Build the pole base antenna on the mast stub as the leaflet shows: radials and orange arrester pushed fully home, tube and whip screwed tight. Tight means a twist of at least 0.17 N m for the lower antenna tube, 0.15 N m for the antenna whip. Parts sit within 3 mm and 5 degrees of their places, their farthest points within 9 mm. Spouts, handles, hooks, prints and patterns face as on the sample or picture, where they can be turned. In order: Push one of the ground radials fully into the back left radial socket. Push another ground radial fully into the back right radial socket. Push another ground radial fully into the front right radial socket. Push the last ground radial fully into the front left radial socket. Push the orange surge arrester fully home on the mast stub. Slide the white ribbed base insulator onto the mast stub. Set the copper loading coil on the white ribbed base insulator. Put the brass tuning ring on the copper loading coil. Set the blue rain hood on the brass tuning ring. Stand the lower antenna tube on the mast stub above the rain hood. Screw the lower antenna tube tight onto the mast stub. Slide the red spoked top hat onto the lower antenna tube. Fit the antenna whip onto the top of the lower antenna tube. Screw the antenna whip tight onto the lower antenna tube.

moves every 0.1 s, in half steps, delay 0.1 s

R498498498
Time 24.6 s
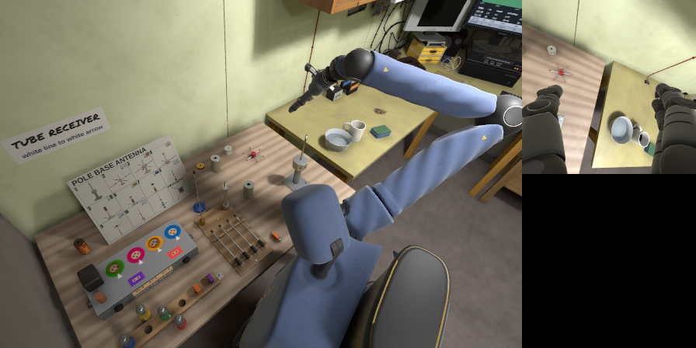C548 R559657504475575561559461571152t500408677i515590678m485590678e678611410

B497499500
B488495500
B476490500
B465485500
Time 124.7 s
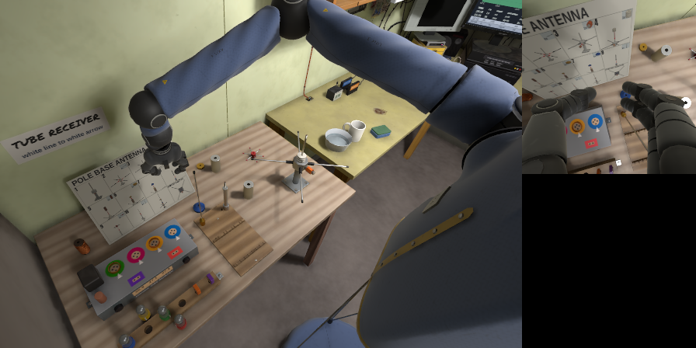C548 R431686419485593535592500540043t500467677i515532678m485532678e528562439

B503511500
B507524499
B511536499
B514546500
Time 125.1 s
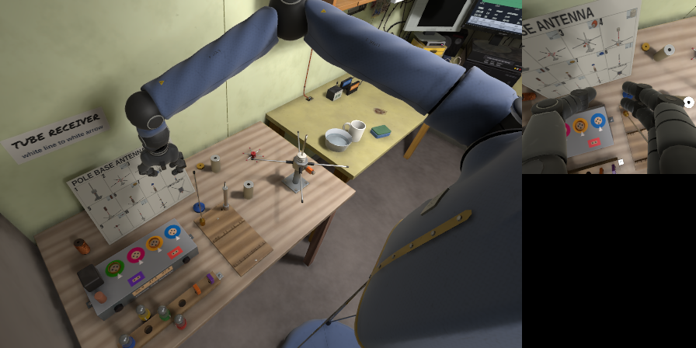C548 R428686416485593534592500540043t500467677i515532678m485532678e523562435

B516553501
B518558500
B518557500
B517556500
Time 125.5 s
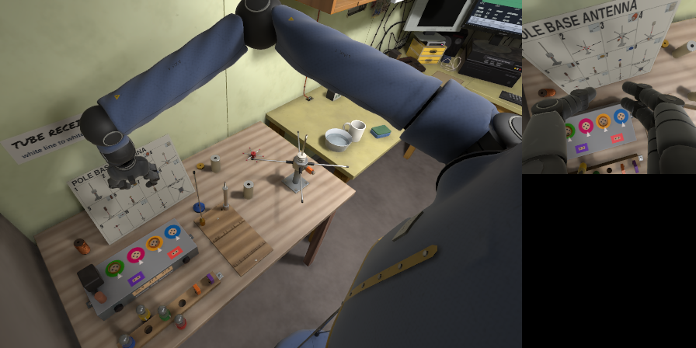C548 R410686403485593535592499540043t500467677i515532678m485532678e504562421

B515551500
B513543501
B510532501
B506520501
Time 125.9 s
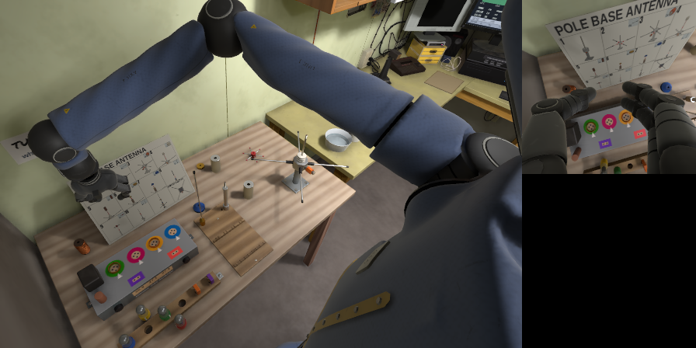C548 R389686387485593535592499540043t500467677i515532678m485532678e487561408

hold
hold
hold
hold
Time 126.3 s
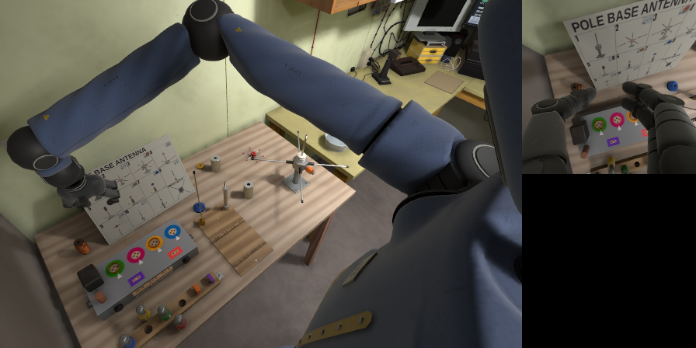C548 R385686384486593535592499540043t500467677i515532678m485532678e482561405

hold
hold
hold
hold
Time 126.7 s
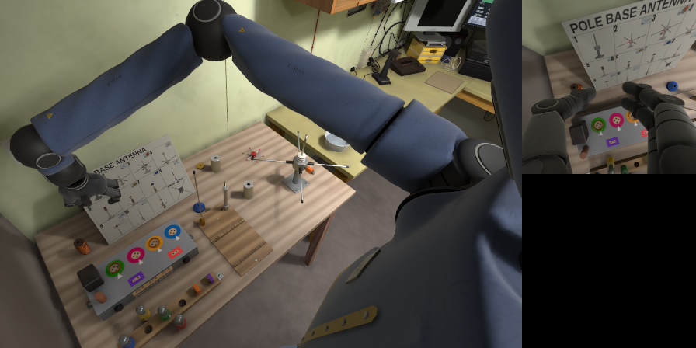C548 R385686384485593535592500540043t500467677i515532678m485532678e482562404

hold
R488516492500502500500
R468540486500504500500
R452564480502506500500
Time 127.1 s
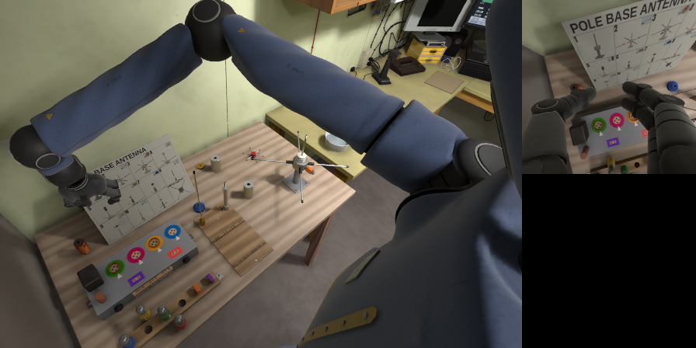C548 R384687384485593535592500540043t500467677i515532678m485532678e481563404

R442574478502506502500
R438582473502506502500
R438584475502508502500
R440584475502508502500
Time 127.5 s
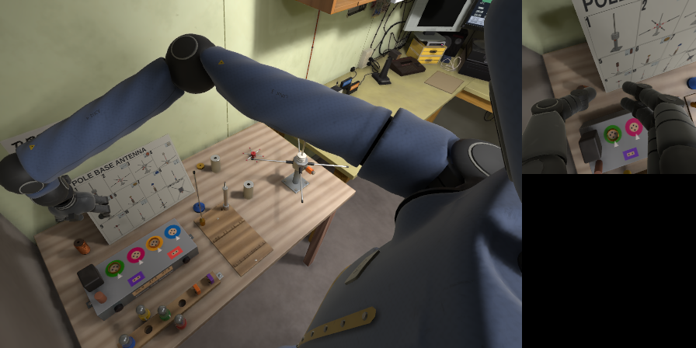C548 R372704380488593535594499535043t500467677i515532678m485532678e471577391

R440582475502506504500
R446570478502506504500
R456558482
R466544486502504502500e483578430
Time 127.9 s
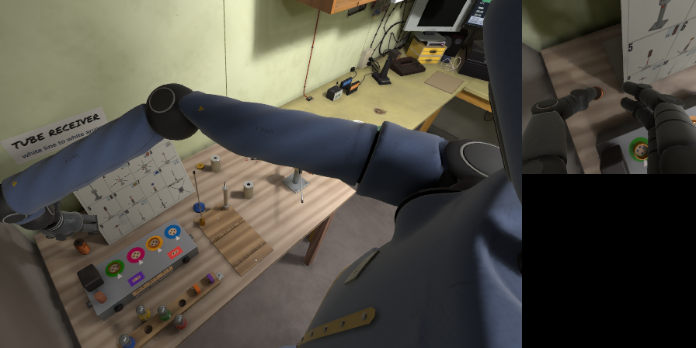C548 R359722376490592537596499529043t500467677i515532678m485532678e462595373

R476530490
R490516494
hold
hold
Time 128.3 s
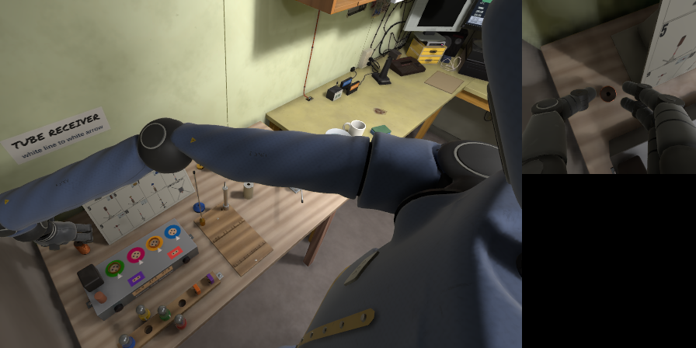C548 R353730373490592537596499528043t500467677i515532678m485532678e459606362

hold
hold
R500498500
R500500500
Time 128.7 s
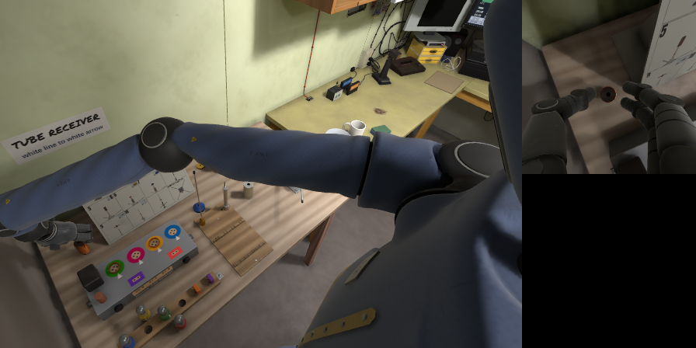C548 R353730373489592537596500528043t500467677i515532678m485532678e459606362

hold
hold
hold
R502516496
R500536494500502502500e498552468
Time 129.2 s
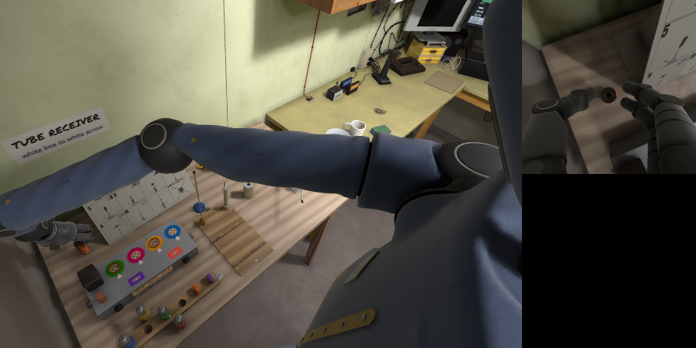C548 R353730374489592537596500528043t500467677i515532678m485532678e459606362

R500552492e502568464
R502556496e500566456
R502546498e500558458
R502528498e502546468
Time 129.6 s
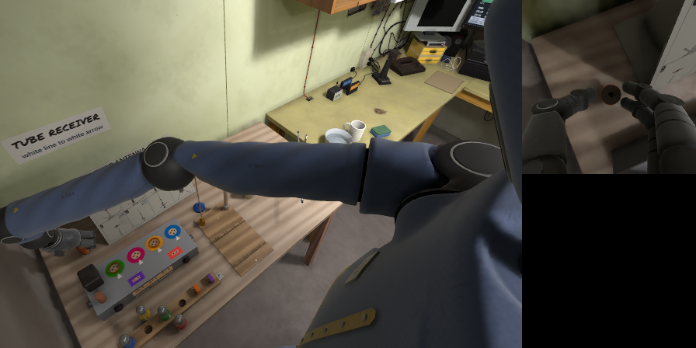C548 R353741373490592537596500527043t500467677i515532678m485532678e460617356

R504514498e502532480
hold
hold
hold
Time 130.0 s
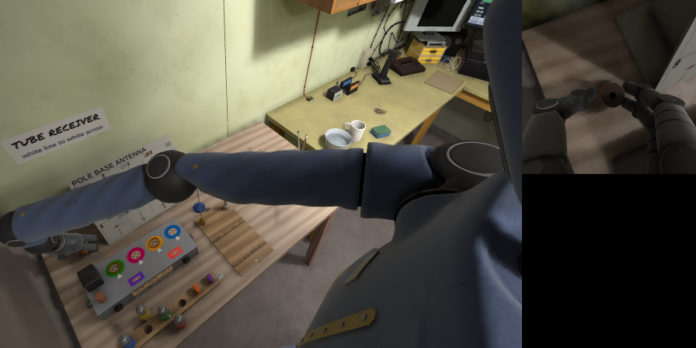C548 R352745373489592537596500527043t500467677i515532678m485532678e461622354

hold
R504496498502500500500
Rt500509500i500491500m500492501
Rt500513500i500488500m500489501
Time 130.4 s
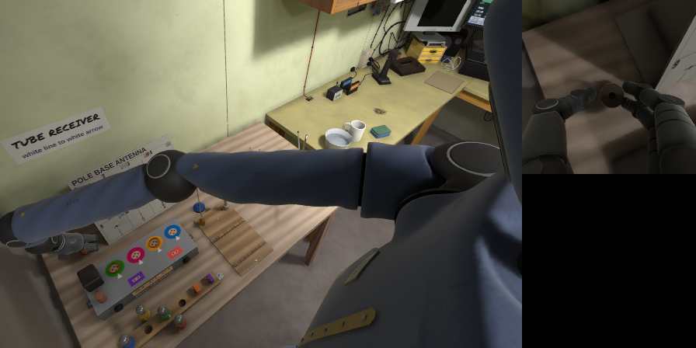C548 R352745373489592538596500527042t500467677i515531678m485532678e461622354

Rt500513500i500488500m500488500
Rt500505500i500496500m500496500
R504498498t500503498i500498498m500498498
Rt500506496i500496497m500496497
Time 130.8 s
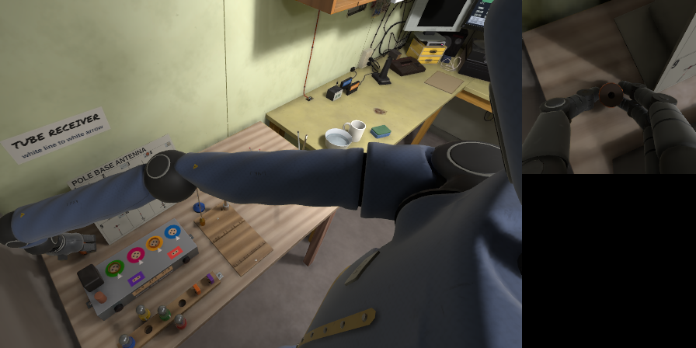C548 R352745373489592538596500527026t500476678i515524679m485524679e460622354

Rt500508496i500494497m500494497
Rt500507497
Rt500507498
hold
hold
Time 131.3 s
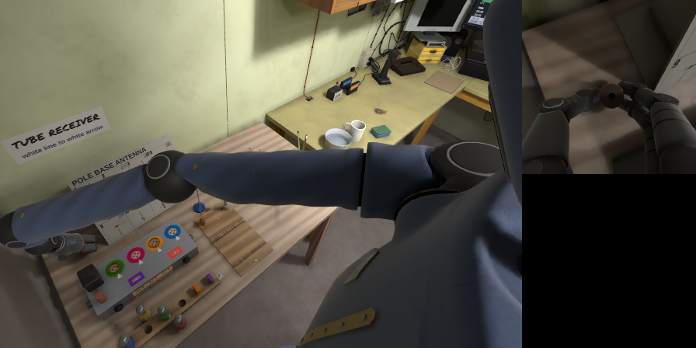C548 R352745373489592538596500527025t500476676i515523678m485524678e461622354

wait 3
R506494498
hold
R504496500
hold
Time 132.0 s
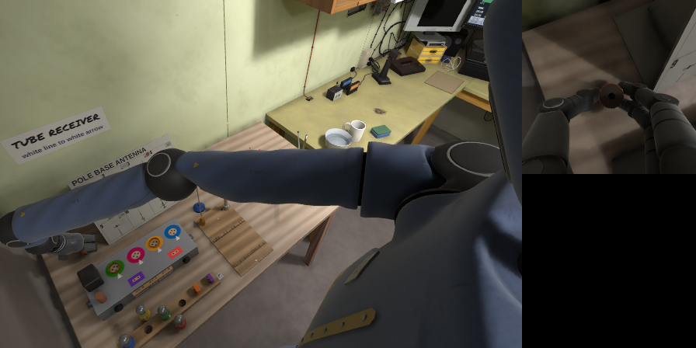C548 R353745373489592538596500527025t500476676i515523678m485524678e461621355

R504492498
R504468498
R510442500
R530426502
